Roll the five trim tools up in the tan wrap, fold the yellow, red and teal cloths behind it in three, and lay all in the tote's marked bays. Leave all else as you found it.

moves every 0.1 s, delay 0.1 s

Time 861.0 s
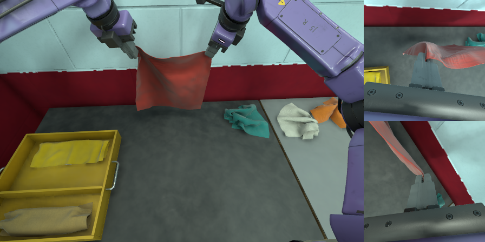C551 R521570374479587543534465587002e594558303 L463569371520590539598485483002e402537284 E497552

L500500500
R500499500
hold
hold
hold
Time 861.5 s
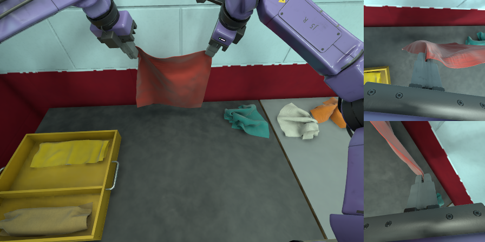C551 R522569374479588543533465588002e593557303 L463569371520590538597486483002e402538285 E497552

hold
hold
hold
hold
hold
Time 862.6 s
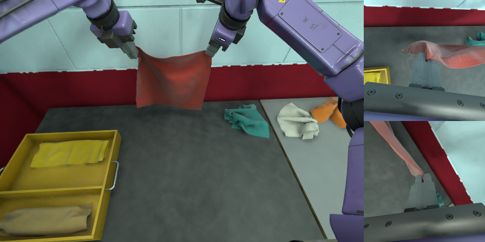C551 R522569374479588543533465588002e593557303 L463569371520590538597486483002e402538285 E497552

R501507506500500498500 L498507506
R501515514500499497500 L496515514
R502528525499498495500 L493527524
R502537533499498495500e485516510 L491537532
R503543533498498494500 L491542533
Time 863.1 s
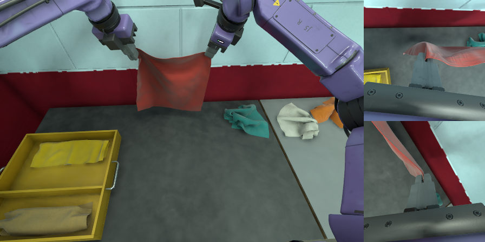C551 R522573377480588543532464588002e592558305 L462573374520590538597486483002e403539287 E497552

R503543527498498495500 L492543527
R503537513 L495537513e498519508
R502531499499499498500 L498531498
R502526484 L500525484500500501500
R502523474499500499500 L500523474499500501500
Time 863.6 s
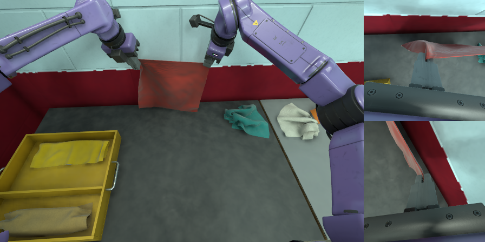C551 R523589386485590540528465590002e588564307 L460588382520590538597486483002e404547290 E497552

R502522468498500499500 L501522468498500501500
R502522465 L501522465497500501500
R501523464497500499500 L501522464497500501500
R501523464497500499500 L501523464497500501500
R502524464496500499500 L501523464497500502500e484503488
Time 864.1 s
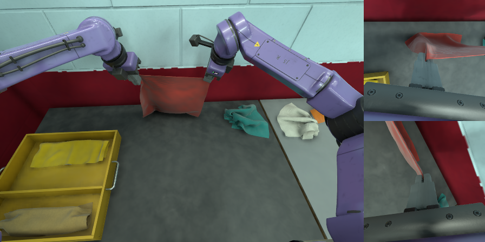C551 R523597375486591539527466590002e596569304 L460597372519591536598486483002e397547286 E497552

R502524463496500499500 L502524463496500502500e485505489
R502525462496500499500 L502525462496501502500
R502526461496500498500 L502526460496500502500
R502528459496500498500 L502529459496500502500
R502531458495500498500 L502531458496500502500
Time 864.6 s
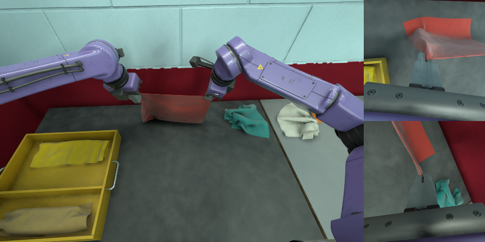C551 R524607361487593535527470591002e602573300 L461607357517593533598488483002e391549282 E497552

R502535457495500498500e514517489 L502534457495500502500
R502537457495500498500 L502537457495500502500
R502539457495500498500 L502538456495500502500e491510495
R502538457495500498500 L502538457495500503500
R502538457495500499500 L501538457495500503500
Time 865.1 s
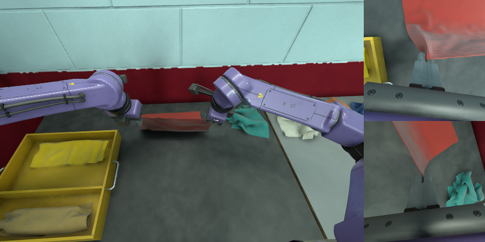C551 R525620344490595529526474593002e607578296 L462620341514595527598490484002e387551278 E497552

R502537458495500499500 L502538458495500502500
R502537460495500499500 L502537459495500502500
R502536461495500498500 L502536461496500502500
R502535462494500498500 L501534462496501503500e499511503
R502533464495500498500 L501533464495501503500
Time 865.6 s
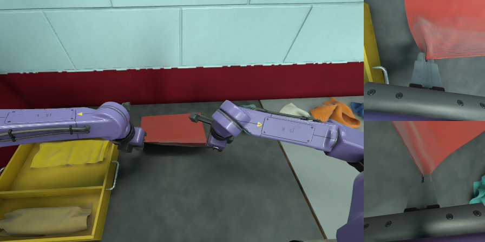C551 R526635328491597523526480594002e611584292 L462635325511597522599492485002e385554278 E497552

R501531465494500498500 L502531465495500502500
R501530466494500498500e501515495 L502530466494500502500
R501528468494500498500 L502528468495500503500
R501526470494500498500 L501526469495500503500
R501521475495500498500 L501521475495500503500
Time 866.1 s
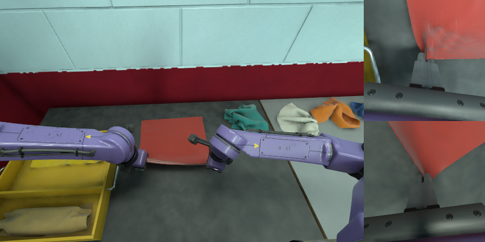C551 R526646316494598517525485596002e612589290 L463646313509598516599494485002e386558280 E497552

R501516480 L501516480
R501510488 L500510488
hold
R500502497499500500500
hold
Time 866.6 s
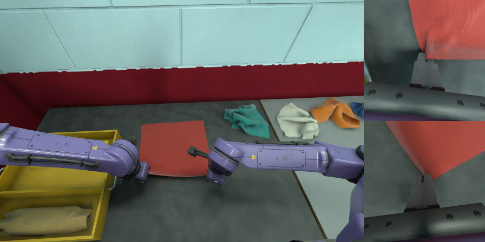C551 R527653307496599512525490596002e612591289 L463653304506599511599496485002e388560283 E497552

R500500500
hold
R500500500500500500507 L500500500500500500510
R500500499 L500500499500500500507
R501500498500500500512 L500500498500500500505
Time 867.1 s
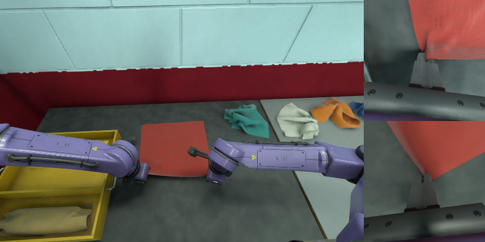C551 R527653307496599511525490596002e612591289 L463653304506599511599496485003e388560283 E497552

R501499496 L499499497
R502499495500500500508 L498498495500500500517
R501498493 L498498494
R501496493500500500505 L498496493500500500504
R501491491499500500500 L498491492499500501500e495498495
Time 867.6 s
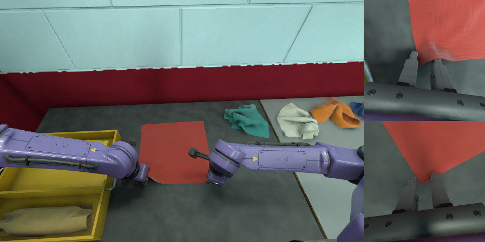C551 R527653306496599511525490596026e612591288 L463653303506599511599496485026e387559282 E497552

R501485491498500499504 L498485490498500501505
R501481490497500499500 L498481489497500502500
R501480491497500499500 L498480490497500502500
R500485494498500499500 L499485493
R500491496
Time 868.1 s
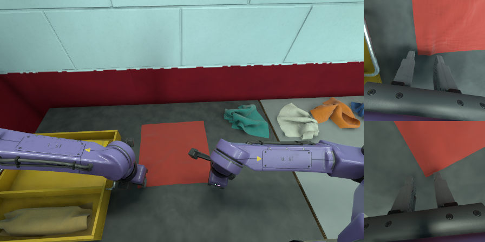C551 R528648303496600509525492597035e613589289 L462648299504600508599497485035e386557280 E497552

hold
hold
hold
R500499501 L500499501500499500500
R500499503499499500503 L500498503499497500503
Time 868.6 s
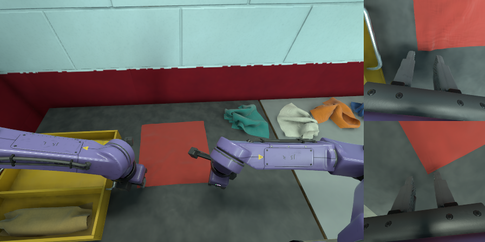C551 R527646301497600508525493597035e613588289 L462646298503600507599498485035e386556279 E497552

R500497506 L500497506499494500500
R499496509499498500500 L499496509499490500500
R499495512500497499500 L499495512500487500500
R498495514500496499500e496499505 L499495514500484500500
R498494517499496499500e496500505 L499494517499481500500
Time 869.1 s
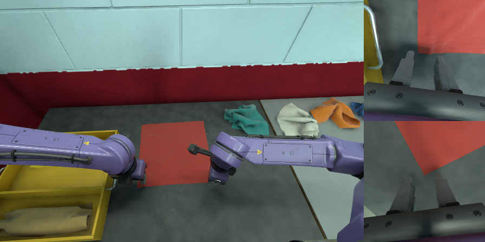C551 R527645304497600507523494597038e612587290 L462645301503600507600498496038e386555279 E497552

R498493519499496499504e494498506 L499493519499479500503
R498492521499495499500 L499492521499477500500
R498493522499495499504 L499493523499475500504
R498493523499495499500 L499493523499474500500e507495505
R498493523499495499500 L498494524499474499500
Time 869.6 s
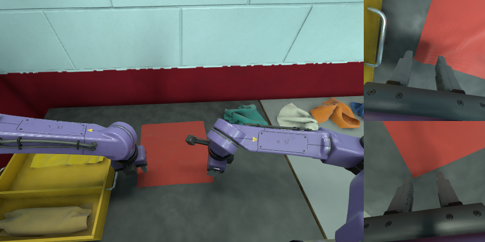C551 R526642312498600505516495599043e610586292 L461642309501600506597498526043e389552281 E497552

R498494524499495499500 L499494523499475499500
R498495523499495499500 L498495523499476499500
R498496523500495499500 L499495522499477500500
R499497522500495499503 L499497522499478500503
R499499522 L499498521499479500500
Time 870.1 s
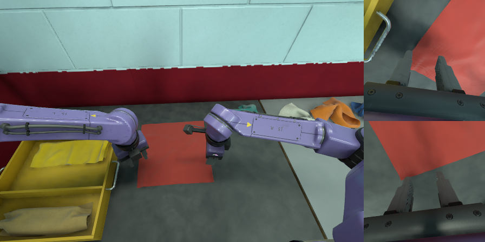C551 R526640321500600504510496599043e607584296 L461640318500600504583497556043e392550283 E497552

R499500522500496500500 L499500521499480500500
R499501523499496500500 L498502522499479500500
R499503524499496500500 L498503523499478500500e509502508
R499504526499496500500 L498504524499476499500
R499506527499496500503 L498505525500475499503
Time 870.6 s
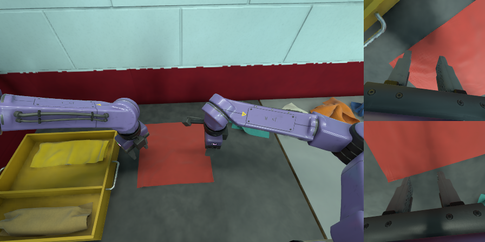C551 R525640330500600503504497600046e604582298 L460640326499600503564499577046e396548286 E497552

R499506529500495500500 L498506526500475499500
R498507528500495500500 L498507526499475500500
R499507528499496500500 L498508525499475500500
R499507527499496500500 L498508525499475500500
R499507527499496500500 L498508524500475499500e512505510
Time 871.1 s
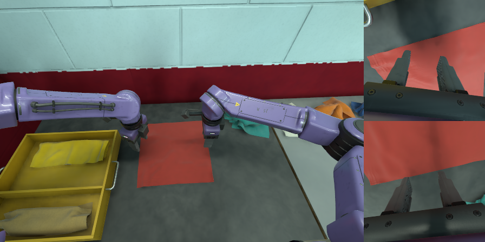C551 R525643341500600501498499600049e600582301 L459643336499600501534499594049e400549289 E497552

R499507525500496500500e487505506 L499507523500476499500e511506509
R499507523500496500503 L498507521500478500500
R499507521500497500500 L499506519500480500503
R500506518499497500500 L499506516500483500500
R500505515 L499505514500486500500
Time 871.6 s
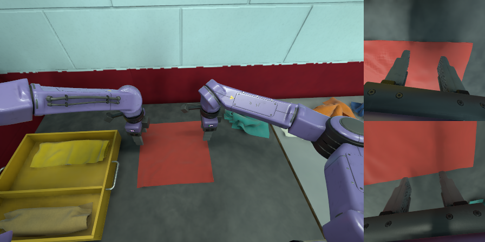C551 R524646350500600501493499600052e595584304 L459646345499600500504500600052e405551293 E497552

R500504511 L499504510500489500500
R500503508500499500500 L499502507500492500500
L500501504
hold
R500500501
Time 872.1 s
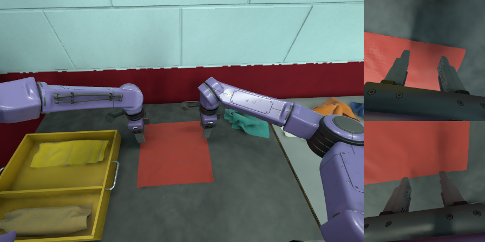C551 R524647354500600500491500600052e592584305 L458647348499600500491500600052e408551295 E497552

hold
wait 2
R499508500 L500509500
R498517500 L500518500500500500497
R498527500 L500527500
R498531500 L500531500e502519506
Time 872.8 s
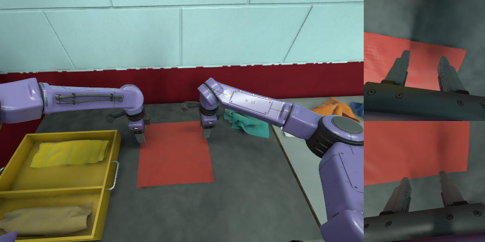C551 R524649354500600500491500600052e591585305 L458649348499600500491500600049e408552296 E497552

R498527500 L500526500e501517505
R499520499 L500520499e500513503
R499512500 L500512499e501507502
R500508499 L500508500
hold
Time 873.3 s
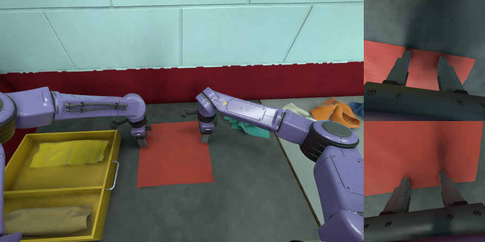C551 R523658354500600500491500600052e590589305 L458658348499600500491500600049e409558297 E497552

hold
R500502500500500500497
R500502501500500500496
R500501501500500500509
hold
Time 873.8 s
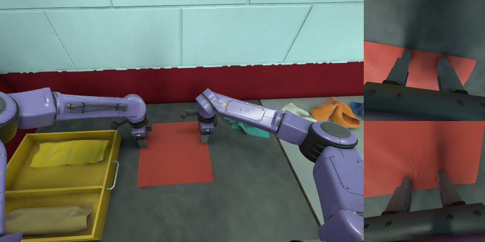C551 R523659354500600500491500600048e589590305 L458659349499600500491500600049e410558298 E497552

hold
hold
R501501500500500500493 L500502500500500499494
hold
hold
hold
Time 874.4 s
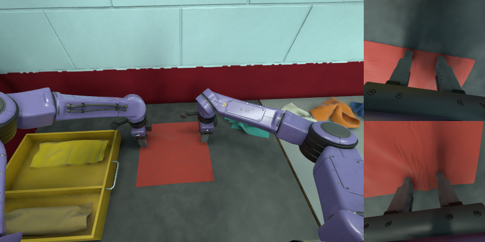C551 R523659354500600500491500600043e590590305 L458659349500600500491500600043e409558298 E497552

hold
R500501501500500500493 L500502500500500500492
hold
hold
hold
R499501500500500500493 L500502500500500500493
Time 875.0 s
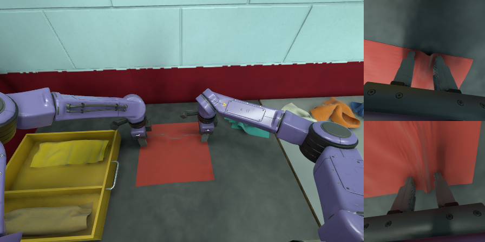C551 R523659354500600500491500600036e590590305 L458659349500600500491500600035e409558298 E497552

hold
hold
hold
R499501501500500500493 L500502500499500500493
L501502500
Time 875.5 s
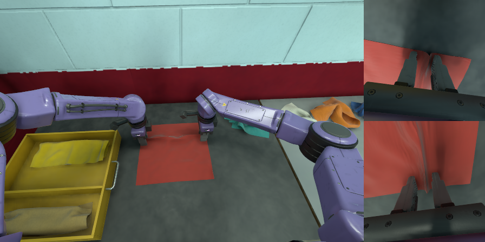C551 R523659354500600500491500600029e590590305 L458659349500600500491500600028e409558298 E497552

hold
L501502500500500500500
hold
hold
hold
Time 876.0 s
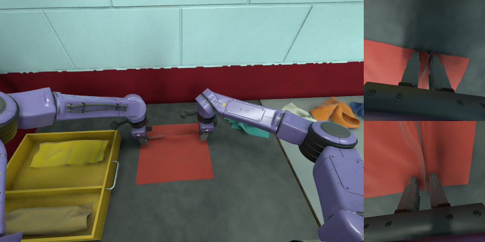C551 R523659354500600500491500600022e589590305 L459659349500600500491500600021e410558298 E497552

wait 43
R500501500500500500492 L500502500500500500493
R499501500
hold
hold
R499501500500500500495 L500502500500500500494
hold
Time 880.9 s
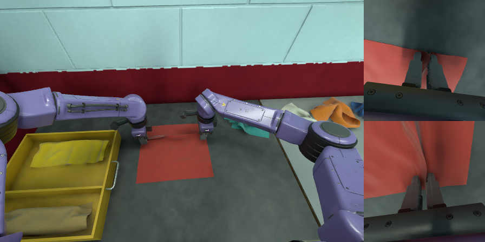C551 R523659354500600500491500600014e589590305 L459659349499600500491500600015e410558298 E497552

R499501501500500500497
hold
L501502500499500499495
R500501500
hold
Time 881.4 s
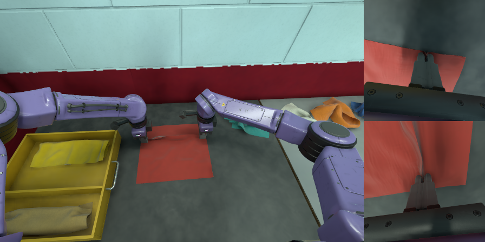C551 R523659354500600500492500600003e589590305 L459659349499600500491499600003e410558298 E497552

L500502499500500500500
hold
L500502499500500500490
hold
hold
